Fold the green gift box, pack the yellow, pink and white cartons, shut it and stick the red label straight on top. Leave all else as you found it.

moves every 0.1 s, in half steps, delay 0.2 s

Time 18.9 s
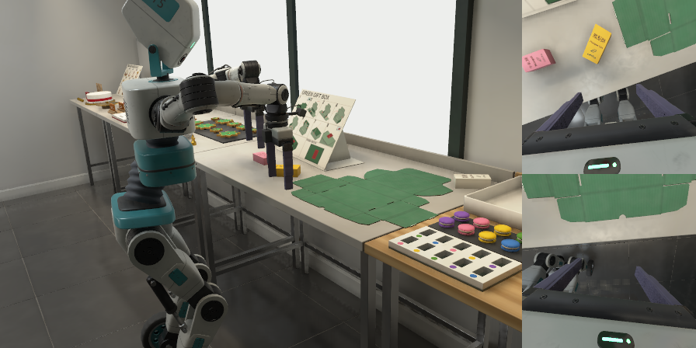C518 R504619607500600500533500405128e456541550 L484608689500600500533500405128e457555758

hold
R500494500 L500494500
R500480500e500482500 L500480500e500482500
R500466500e500464500 L500466500e500464500
R500460500e500458500 L500460500e500458500
R500464500e500462500 L500464500e500462500
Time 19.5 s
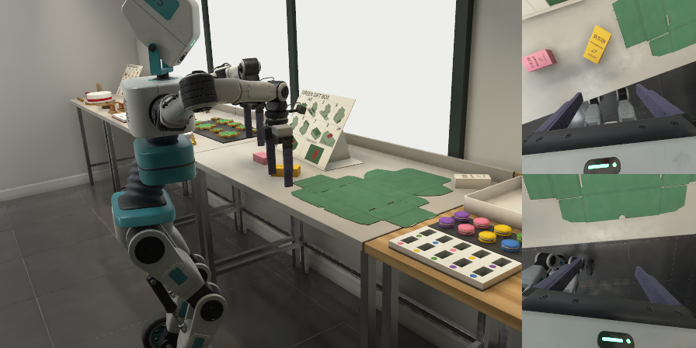C518 R504616607500600500533500405128e456539550 L484605689500600500533500405128e457553757

R500474500e500472500 L500476500e500474500
hold
hold
hold
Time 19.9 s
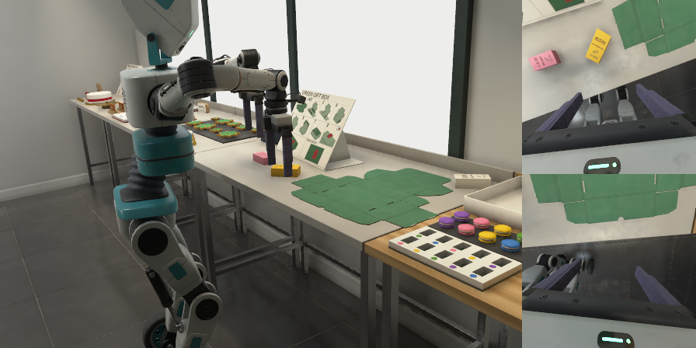C518 R504609607500600500533500405128e456531550 L484598689500600500533500405128e457545757

hold
L500498500
B500500499
B500500494
B500500486
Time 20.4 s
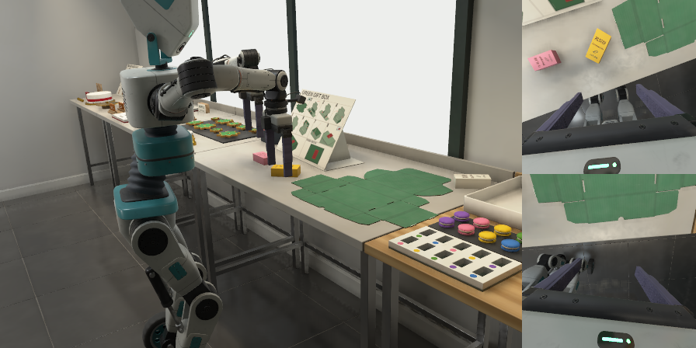C518 R504609607500600500533500405128e456531550 L484599689500600500533500405128e457545758

B500500478
R499500497 B500500470
B500500462
L499500497 B500500455
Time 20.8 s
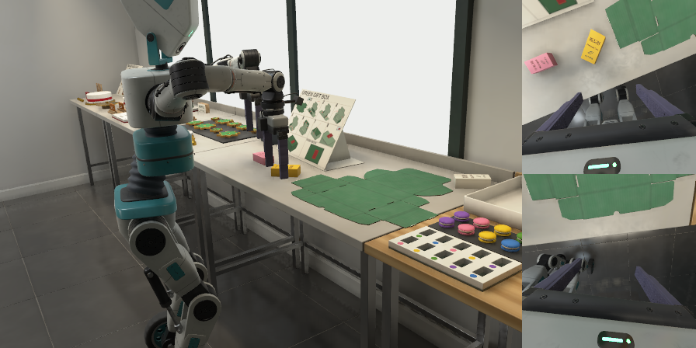C518 R500609601500600500528500404128e451531547 L485599684500600500528500404128e460545755

B500500449
B500500443
B500500437
R498500499 B500500432
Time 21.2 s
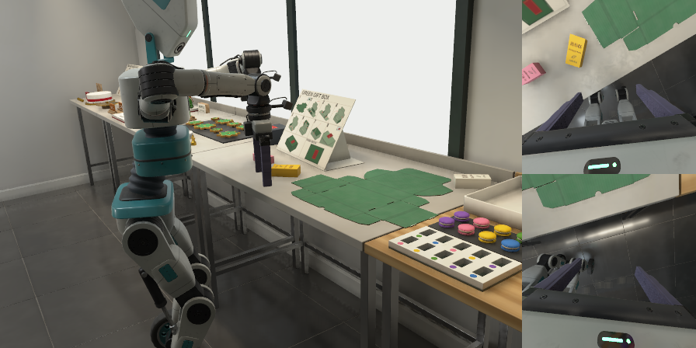C518 R489609586500600500514500401128e434531540 L486599671500600500514500401128e471545745

B500500428
B500500424
B500500421
L501500498 B500500420
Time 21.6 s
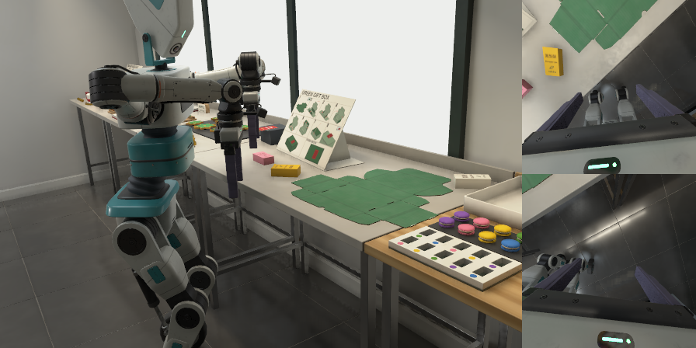C518 R470609568500600500492500400128e407532534 L484599651500600500492500400128e485545727

B500500419
R498500499 B500500418
B500500419
R500500500 B500500420
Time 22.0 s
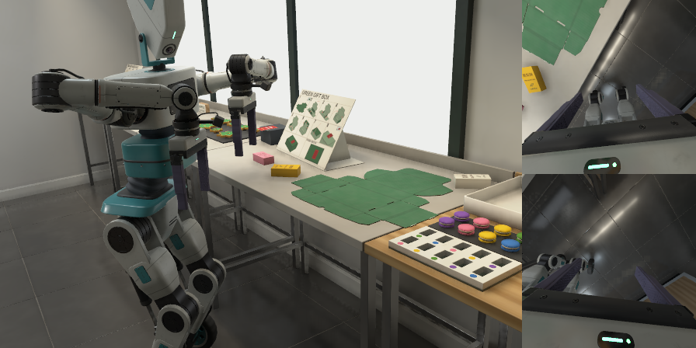C518 R442609552500600500468500405128e374532535 L477599629500600500468500405128e497545703

B500500422
B500500425
B500500430
B500500434
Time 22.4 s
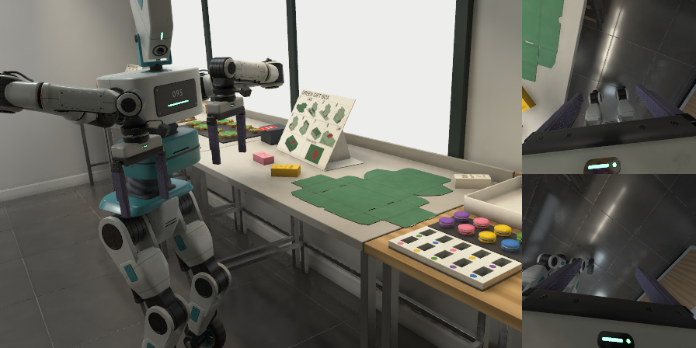C518 R412610543500600500446500416128e341532544 L465599609500600500446500416128e502545676

B500500439
B500500444
B500500451
L501500503 B500500458
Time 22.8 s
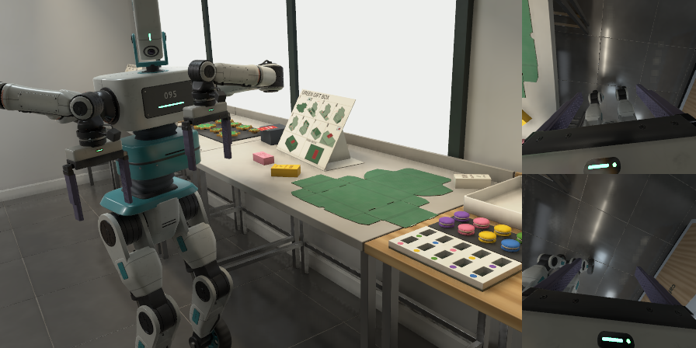C518 R387610542500600500430500428128e317532557 L452599596500600500430500428128e501545654

R502500501 B500500465
B500500473
B500500481
R501500498 B500500489
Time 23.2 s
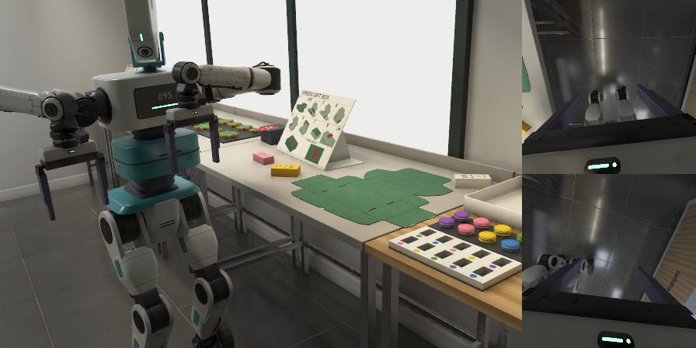C518 R372609544500600500422500437128e303532568 L442599590500600500422500437128e498545640

L502500501
hold
R502500501
hold
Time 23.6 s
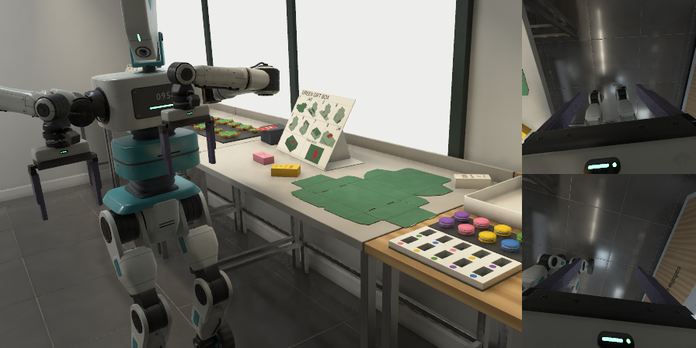C518 R368610544500600500420500439128e299531572 L440599589500600500420500440128e497545636

hold
hold
B502500500
B508500500
B516500499
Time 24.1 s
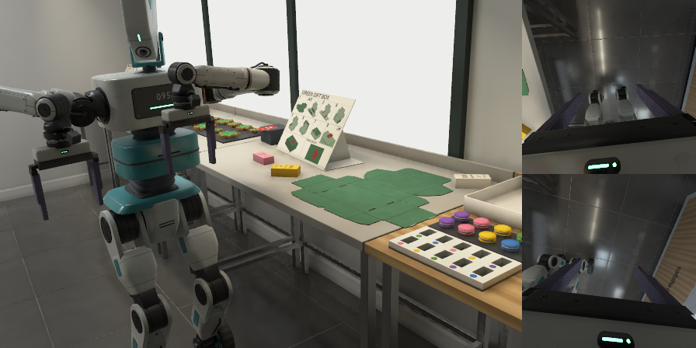C518 R369610544500600500420500439128e300531572 L440599589500600500420500439128e497545636

B524500499
B531500499
B538500499
B544500498
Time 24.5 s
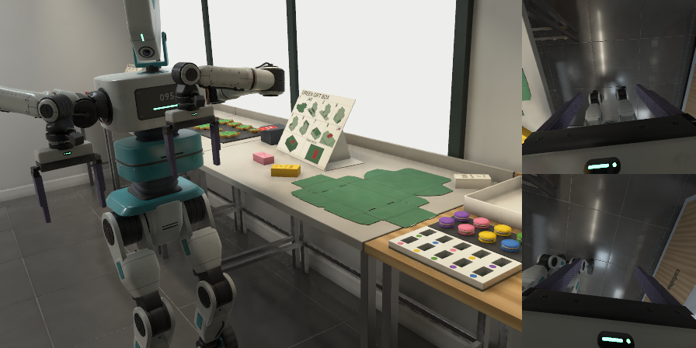C518 R373609538500600500420500440128e303531567 L445598582500600500420500440128e501545631

B550500498
B555500498
B559500498
B563500497
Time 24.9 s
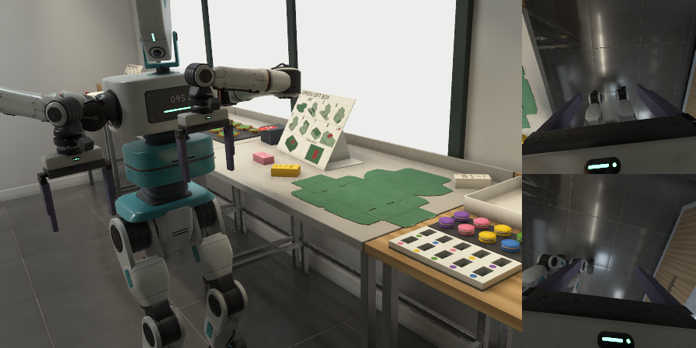C518 R385609522500600500420500440128e314531552 L457598566500600500420500440128e512545615

B566500497
B568500497
B570499497
B571499497
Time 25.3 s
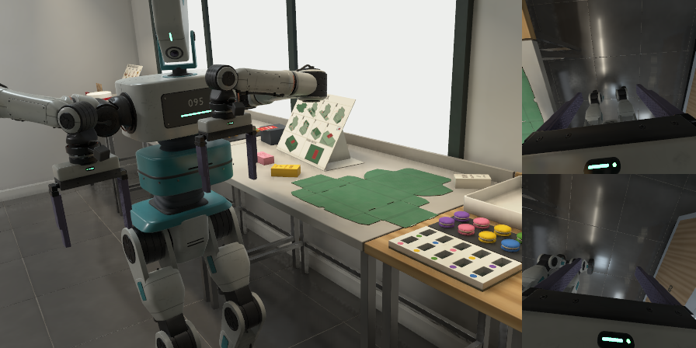C518 R401609499500600500420500441128e330531531 L473598543500600500419500441128e528545592

B571500498
B569500498
B567500497
B565500497
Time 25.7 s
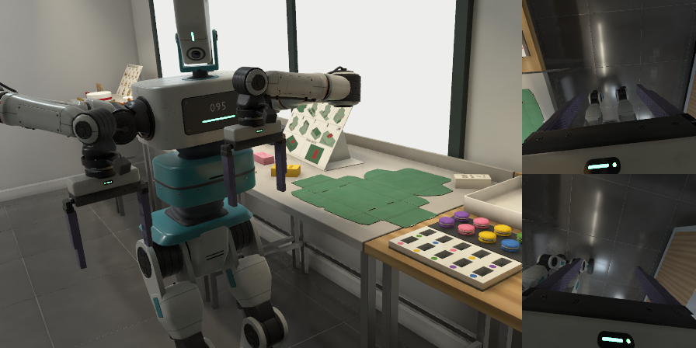C518 R418610474500600500419500441128e347531506 L491599517500600500419500441128e547545566

B562500498
B558500498
B553500498
B547500498
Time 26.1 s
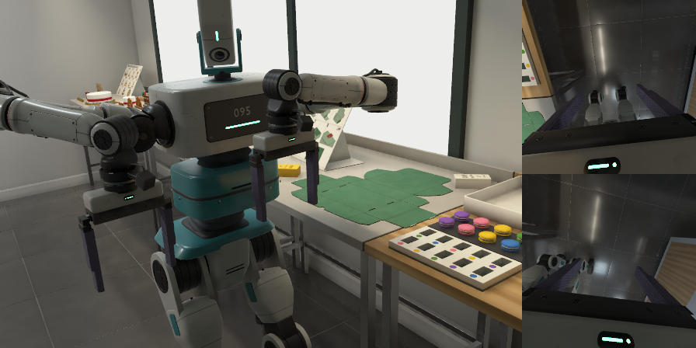C518 R434610451500600500419500442128e364531483 L507599494500600500419500442128e563545542

B541500498
B535500498
B528500499
B521500500
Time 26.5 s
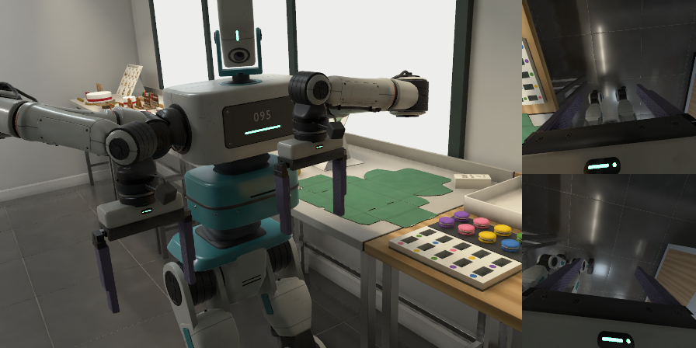C518 R445610435500600500418500442128e375531467 L518599477500600500418500443128e575545524

B514500500
hold
hold
hold
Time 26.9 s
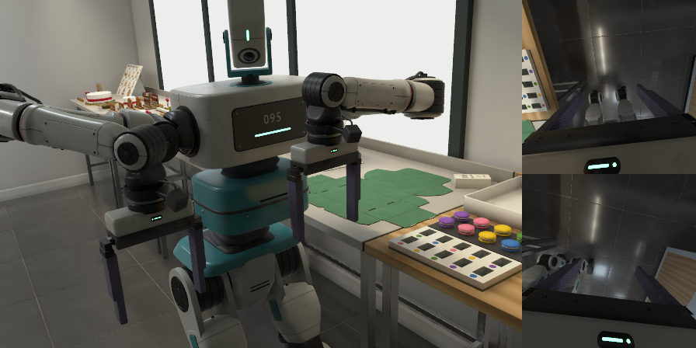C518 R449610428500600500418500443128e381531459 L523599470500600500418500443128e581545515

hold
hold
hold
hold
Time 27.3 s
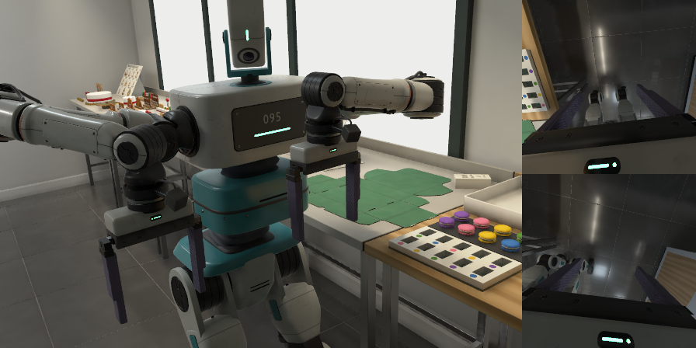C518 R449610429500600500418500443128e381531459 L522599470500600500418500443128e581545515

B500500501
B500500505
B500500511
B500500519
B500500526
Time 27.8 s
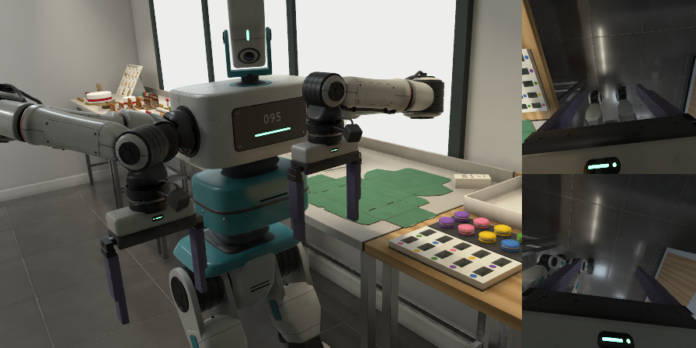C518 R450610428500600500419500442128e382531458 L523599471500600500419500442128e581545516

B500500532
R502500501 L502500501 B500500538
B500500544
B500500550
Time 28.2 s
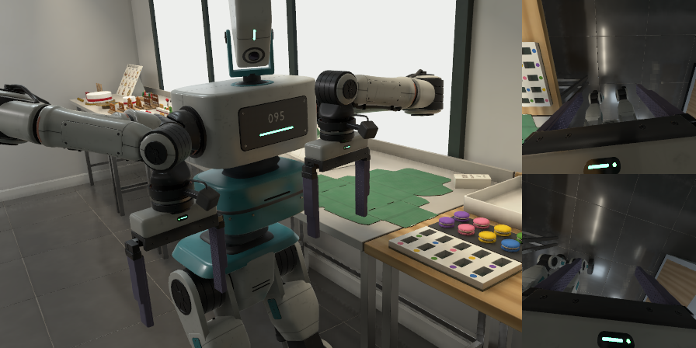C518 R461610426500600500424500435128e389531451 L530599475500600500424500435128e584545524

R501500498 B500500555
B500500560
R502500501 B500500565
B500500569
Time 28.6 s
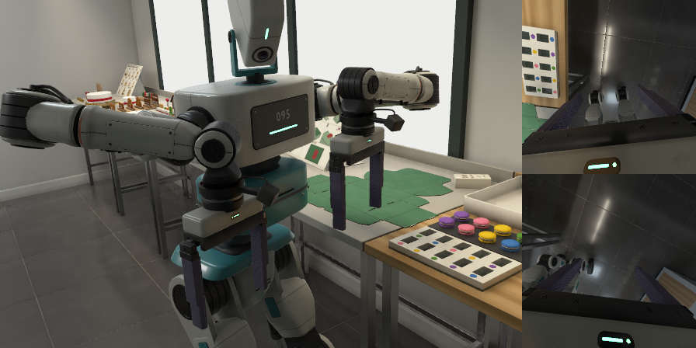C518 R481610425500600500435500424128e405531439 L542599484500600500435500424128e587545540

B500500572
B500500576
B500500578
B500500580
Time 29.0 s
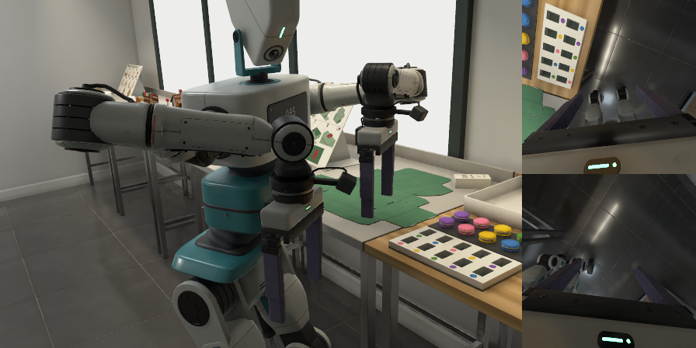C518 R509610429500600500453500412128e431530426 L555599499500600500453500412128e587545563

B500500582
L499500502 B500500583
R502500501 B500500583
B500500583
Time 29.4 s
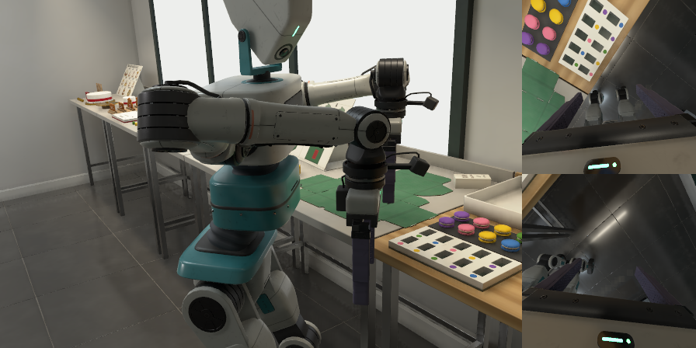C518 R538610440500600500476500403128e463530418 L566599520500600500476500403128e581545589

B500500582
B500500581
B500500579
B500500576
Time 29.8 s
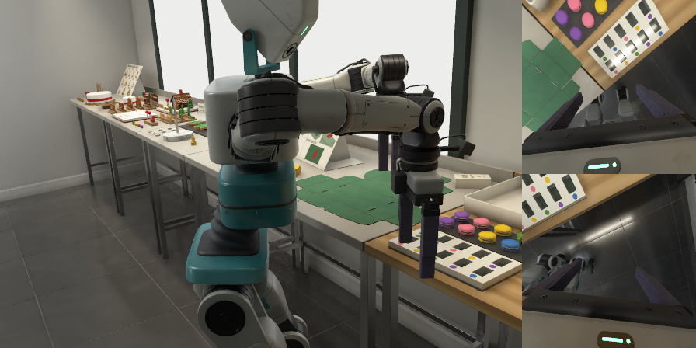C518 R565610459500600500502500400128e498530419 L571599543500600500502500400128e568545614

B500500573
B500500570
B500500566
B500500561
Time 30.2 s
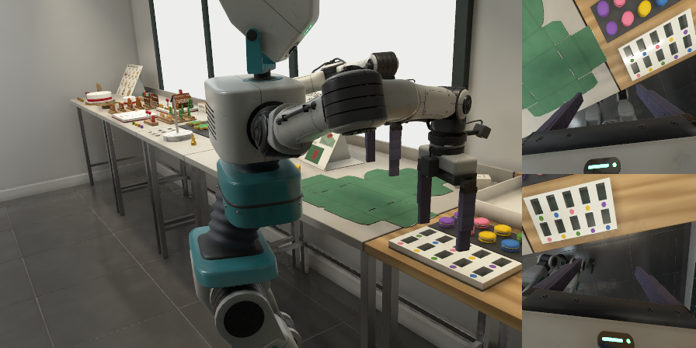C518 R584610482500600500525500403128e529530427 L570599565500600500525500403128e551545634

R499500497 B500500556
B500500551
L501500498 B500500546
B500500540
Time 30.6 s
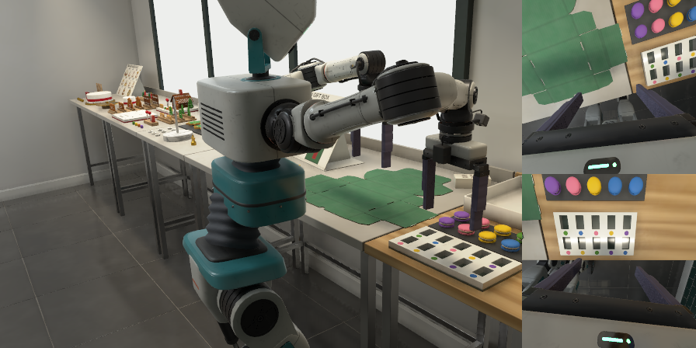C518 R595610502500600500542500409128e551530439 L566599582500600500542500409128e534545646

B500500533
B500500527
B500500521
B500500514
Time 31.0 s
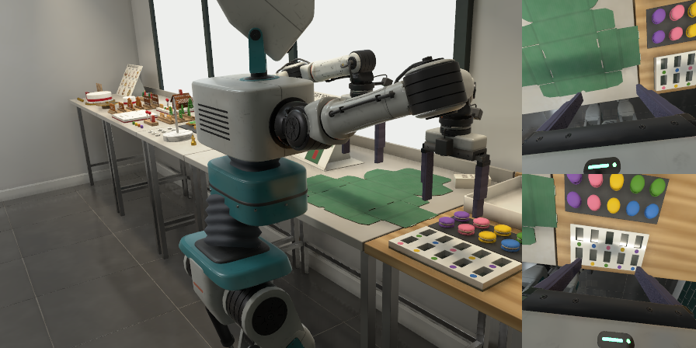C518 R600610516500600500552500415128e565530449 L562599592500600500552500415128e522545652

R499500497 L501500498 B500500506
hold
hold
hold
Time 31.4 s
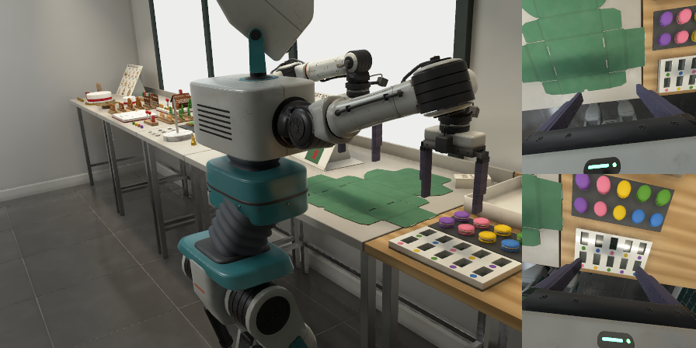C518 R601610520500600500555500417128e569531453 L561599594500600500555500417128e518545654

hold
hold
R503500499502502501500
R504502500504504502500
R504502500508508501500e491518485
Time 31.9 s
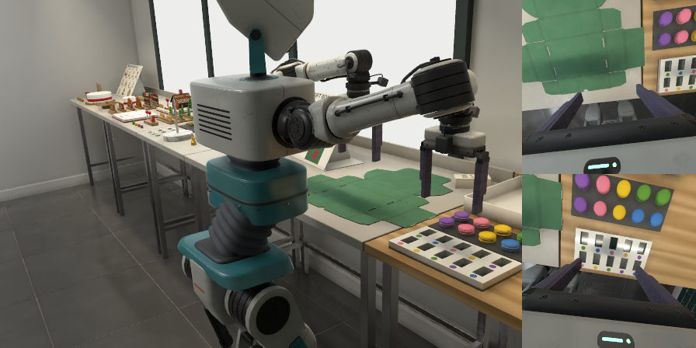C518 R601610520500600500555500417128e569531453 L561599594500600500555500417128e518545654

R506504501512510503500
R507506503514510504500
R507508508515510505500
R509510515517512506500
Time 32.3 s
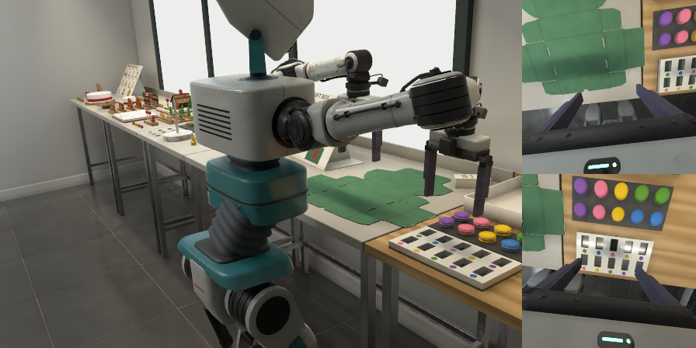C518 R602610520498600507550507414128e568535450 L561599594500600500555500417128e518545654

R507512523519510506500e497546488
R506512531520508509500e503556493
R505512542522506510500e513560501
R503512552522502510500e515564507
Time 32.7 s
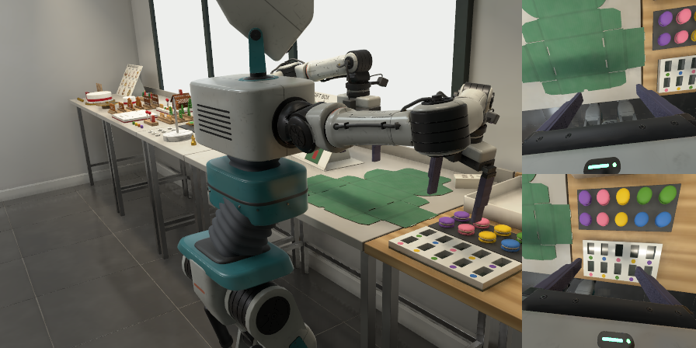C518 R604612524495597522542522412128e567546446 L561599594500600500555500417128e518545654

R500508559520498509500e522560514
R498506563518496508500e527550523
R497502569517494506500e529540528
R495498570514492504500e530536531
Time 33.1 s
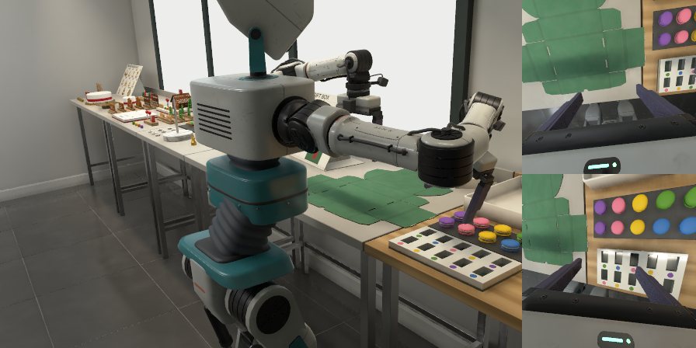C518 R604615536487592537539539417128e570559448 L561598594500600500555500417128e518545654

R494494567511490505500e534528537
R494494561509490504500e533520539
R493492554508490501500e525512531
R492492547506492501500e521508527
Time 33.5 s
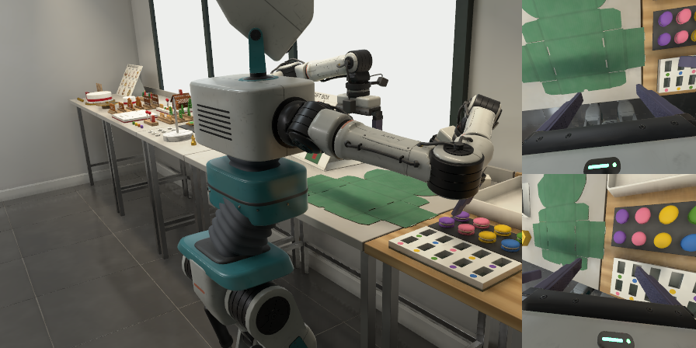C518 R603614551481587544543548424128e577567456 L561599594500600500555500417128e518545654

R492494538504492500500e518504523
R495496526503494499500e515500520
R497496516
hold
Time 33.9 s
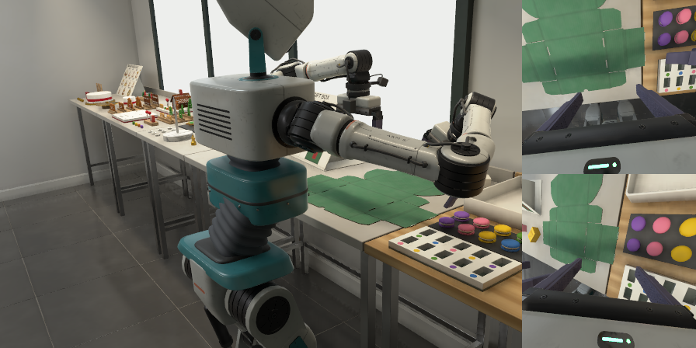C518 R601613560477586546548551429128e583570463 L561599594500600500555500417128e518545654

R499498502
hold
hold
R493506525508526530460 L494516493473472512460
R487508549517554560460 L492528488444444523460
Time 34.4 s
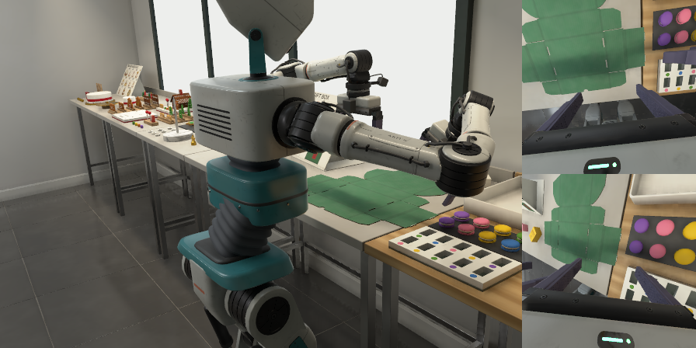C518 R601612562477586547548551429128e584570464 L561599594500600500555500417128e518545654

R493506558518564572460 L500520491433432527460
R507500553515566573460 L508504493435430528460
R520496548515566575460 L520488496437430528460
R530494544513564574460 L530474502437430528460
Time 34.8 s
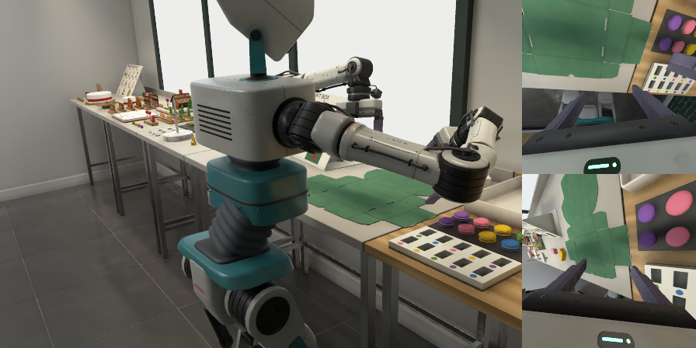C518 R600614570467570563502568426094e583573464 L560602592492594466581485443099e511558664

R539494540513562574460 L538464513437430527460
R545492536512560576471 L545456522437430527460
R551490532512558576500 L549450533438432529473
R552488530512554576500 L551448543438436531500
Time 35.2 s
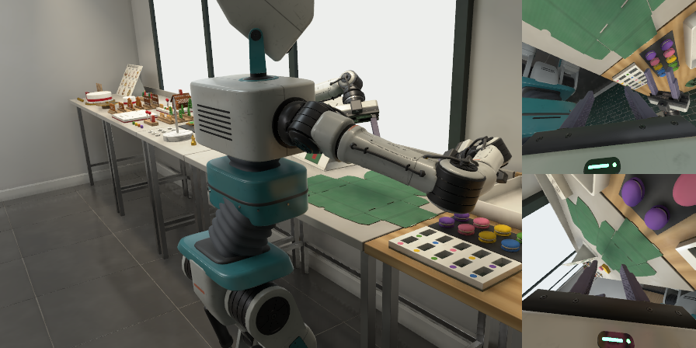C518 R606612580471544585433555449047e580578462 L566597593505566425600491500063e496573673

R553486528514552576500e496510500 L549448553438440531500e433532516
R551486528514548576500 L547448561439442532500
R546486525514544576500 L544452564439446532500
R541484525516542577500 L538458566439448532500
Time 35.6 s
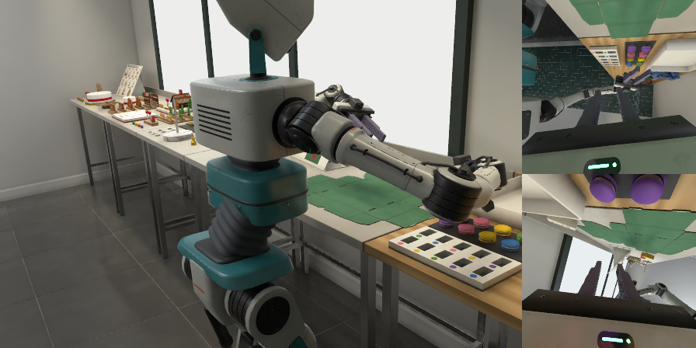C518 R617610587490523597401506489036e579581462 L577586602536531412586526544036e482582678

R534482526516538575500 L534464566439452534500
R527482528516534575500 L528472565440456535500
R522482530516530575500 L524482564440460535500
R514482533516528575500 L521492560441462537500
